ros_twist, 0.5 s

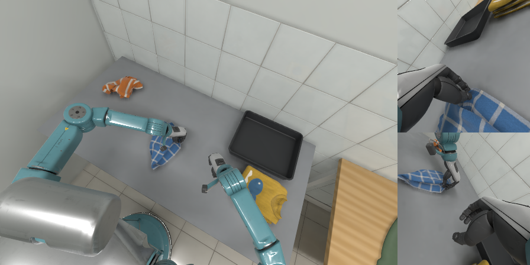R 513 -228 933, 1 0 -100, 82 57 0, 34, tips 15 22 124, 21 71 125, 4 72 125. L 603 -5 825, -2 2 -100, -82 57 2, 0, tips 17 -40 125, 21 -54 126, 2 -47 124. Base. Camera 250 -228 1692, 45 16 -88, 45 -89 7

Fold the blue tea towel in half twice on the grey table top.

right_twist: {linear: {x: 0.000, y: 0.000, z: 0.000}, angular: {x: 0.00, y: 0.00, z: 0.00}}
right_gripper: {position: 0.034}
right_thumb: {thumb_x: 0.000, thumb_y: 0.000, thumb_z: 0.000}
right_index: {index_x: 0.000, index_y: 0.000, index_z: 0.000}
right_middle: {middle_x: 0.000, middle_y: 0.000, middle_z: 0.000}
left_twist: {linear: {x: -0.006, y: 0.007, z: 0.024}, angular: {x: 0.00, y: 0.00, z: -0.02}}
left_gripper: {position: 0.000}
left_thumb: {thumb_x: 0.000, thumb_y: 0.000, thumb_z: 0.000}
left_index: {index_x: 0.000, index_y: 0.000, index_z: 0.000}
left_middle: {middle_x: 0.000, middle_y: 0.000, middle_z: 0.000}
cmd_vel: {linear: {x: 0.000, y: 0.000}, angular: {z: 0.000}}
